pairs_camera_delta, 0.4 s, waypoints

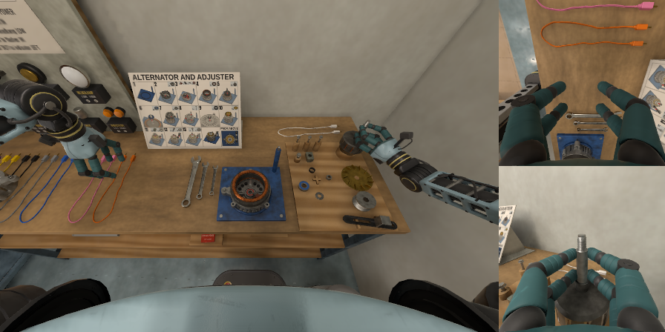R 414 -128 630, -42 -74 52, 91 -34 24, 10, tips 18 -13 129, 19 13 130, -19 13 130, -19 -12 130. L -415 0 515, 0 58 82, -1 -82 58, 44, tips 19 30 131, 19 -30 131, -19 -30 131, -19 30 131. Base. Head 0 54. Camera 579, 0 -58 -82

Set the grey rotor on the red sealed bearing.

R: position x=-3 y=-3 z=-5 rotation rx=+0.3 ry=+0.0 rz=-0.1 grip=-10 thumb thumb_x=+1 thumb_y=+27 thumb_z=-17 index index_x=+0 index_y=-41 index_z=-32 middle middle_x=+0 middle_y=-42 middle_z=-33 ring ring_x=+0 ring_y=+42 ring_z=-33 | L: position x=-2 y=+2 z=-1 rotation rx=+0.1 ry=+0.1 rz=-0.1 index index_x=+0 index_y=+0 index_z=+0 middle middle_x=+0 middle_y=+0 middle_z=+0 ring ring_x=+0 ring_y=+0 ring_z=+0 | base forward=+0 left=+0 turn_left=+0.0 | head pan=-0.1 tilt=+0.0
